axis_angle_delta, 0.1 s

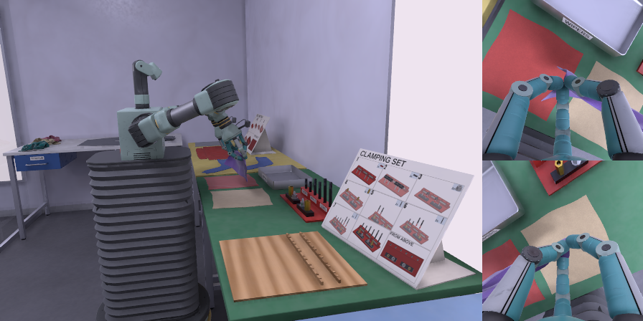R 445 -155 193, 47 -12 -88, -79 -50 -35, 7, tips 0 2 144, 11 7 145, -16 9 145. L 436 81 184, 46 12 -88, 80 -50 35, 2, tips 0 11 145, 7 -4 144, -7 -4 144. Base. Camera 174 -1627 486, 17 96 -20, 98 -18 -3

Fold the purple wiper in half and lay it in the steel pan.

right position: 0.0 -0.1 0.0; rotation: 0.98 -0.21 -0.03 0.1; gripper: 0.0; thumb: 0.0 0.3 -0.1; index: -0.4 -0.2 -0.2; middle: 0.3 -0.2 -0.1
left position: 0.0 -0.1 0.0; rotation: 0.99 -0.17 0.00 0.1; gripper: 0.0; thumb: 0.0 -1.0 -0.5; index: -1.2 0.6 -0.7; middle: 1.3 0.7 -0.8
base: -0.1 4.5 0.0
